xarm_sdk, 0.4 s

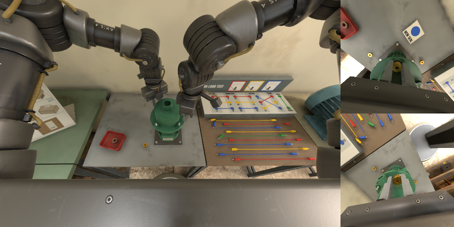R 387 -69 274, 0 -1 -100, -95 30 0, 22. L 499 68 216, 0 0 -100, 57 -82 0, 22. Base. Head 0 55. Camera 122 -1 669, 57 0 -82, 0 -100 0
right.set_servo_cartesian([386.7, -69.4, 274.2, -179.9, -0.5, -107.5])
right.set_gripper_position(171)
left.set_servo_cartesian([499.0, 67.6, 215.9, 179.9, 0.3, 35.0])
left.set_gripper_position(171)
base.move(0.0, 0.0, 0.0)
head.move(-0.1, 55.0)

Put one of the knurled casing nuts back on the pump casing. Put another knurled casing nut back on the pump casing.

right.set_servo_cartesian([388.1, -44.0, 233.8, -179.8, -0.1, -119.0])
right.set_gripper_position(0)
left.set_servo_cartesian([500.1, 68.6, 215.7, 179.9, 0.2, 35.1])
left.set_gripper_position(0)
base.move(0.1, 0.0, 0.0)
